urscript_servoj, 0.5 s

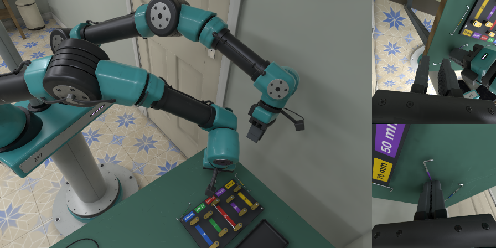R joints -23 72 62 1 53 93, 718 104 18, -11 30 -95, -94 -35 0, 1. L joints -2 62 50 1 74 -11, 793 213 113, -10 -36 -93, -20 -91 37, 18. Camera 827 -322 657, -33 62 -71, 87 49 1
servoj([-0.4026, 1.2506, 1.0859, 0.0105, 0.9221, 1.6279]) # right
rq_move(253) # right
servoj([-0.0300, 1.0856, 0.8702, 0.0237, 1.2881, -0.1837]) # left
rq_move(205) # left

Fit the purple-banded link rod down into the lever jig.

servoj([-0.4134, 1.2106, 1.0907, 0.0145, 0.9704, 1.5957]) # right
rq_move(254) # right
servoj([-0.0313, 1.0867, 0.8726, 0.0364, 1.2876, -0.1860]) # left
